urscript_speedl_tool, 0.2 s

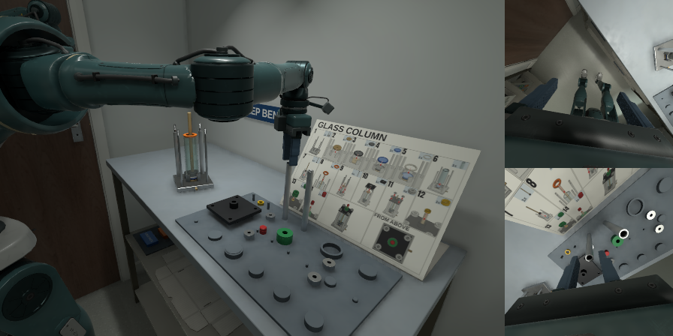R 106 218 650, 0 100 0, 25 0 -97, 36. L -614 73 873, 0 100 0, 97 0 -25, 110. Base. Camera 412, 1 36 93, 100 -3 0

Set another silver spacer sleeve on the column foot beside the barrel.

speedl(in_tool([0.000, -0.002, 0.075, 0.00, 0.00, 0.00]), a=5) # right
rq_move(171) # right
speedl(in_tool([0.000, 0.000, 0.000, 0.00, 0.00, 0.00]), a=5) # left
rq_move(0) # left
set_base([0.000, 0.000, 0.00])
